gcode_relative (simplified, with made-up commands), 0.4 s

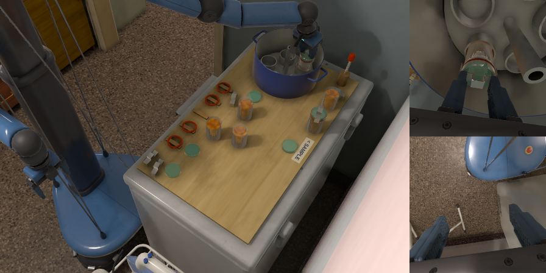R 174 -216 897, 0 0 -100, 0 100 0, 94. L 575 702 978, 7 33 -94, -98 22 0, 34. Base. Camera 922 -406 2000, -34 46 -82, 81 59 -1

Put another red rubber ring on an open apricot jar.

T1 G91 G1 X0.2 Y0.1 Z4.8
T2 G91 G1 X0.0 Y0.3 Z5.9
